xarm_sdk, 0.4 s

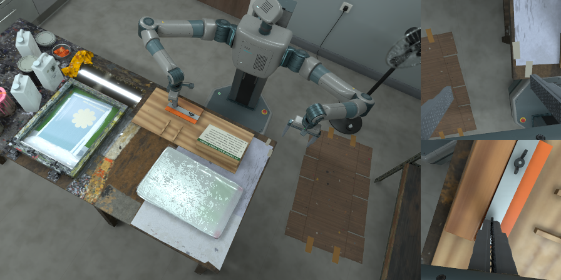R 537 -312 56, 0 -1 -100, 98 18 0, 3. L 523 379 186, 0 0 -100, 0 -100 0, 128. Base. Camera 1447 122 1579, -46 -9 -88, -39 91 11
right.set_servo_cartesian([536.5, -311.7, 56.2, -179.8, 0.4, 100.6])
right.set_gripper_position(21)
left.set_servo_cartesian([523.1, 379.0, 186.4, -180.0, 0.1, 0.0])
left.set_gripper_position(850)
base.move(0.0, 0.0, 0.0)

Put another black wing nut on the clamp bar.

right.set_servo_cartesian([536.1, -312.0, 57.3, -179.9, 0.4, 70.7])
right.set_gripper_position(280)
left.set_servo_cartesian([522.8, 379.3, 186.3, -180.1, 0.1, 0.0])
base.move(0.1, 0.0, 0.0)
